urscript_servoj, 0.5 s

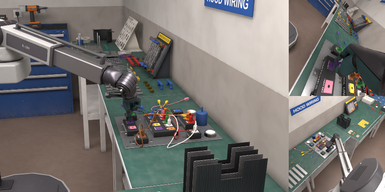R joints 39 78 238 36 -95 -122, 619 -323 55, 9 2 -100, 18 98 4, 0, tips 12 38 121, 18 59 122, 7 32 70, -8 29 64, -17 31 57. Torso joints 698. Base. Camera 452 -1829 678, 14 93 -33, 99 -15 0
servoj([0.6752, 1.3646, 0.238, 0.6268, -1.6519, -2.1329])
rq_move(255)
set_thumb([0.012, 0.038, 0.121])
set_index([0.018, 0.059, 0.122])
set_middle([0.007, 0.032, 0.070])
set_ring([-0.008, 0.029, 0.064])
set_little([-0.017, 0.031, 0.057])
set_torso([0.698])
set_base([0.000, 0.000, 0.0000])

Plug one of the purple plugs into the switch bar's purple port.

servoj([0.6762, 1.3573, 0.240, 0.6258, -1.6473, -2.1384])
set_thumb([0.018, 0.061, 0.111])
set_index([0.020, 0.036, 0.113])
set_middle([0.007, 0.032, 0.071])
set_ring([-0.008, 0.029, 0.063])
set_little([-0.016, 0.031, 0.057])
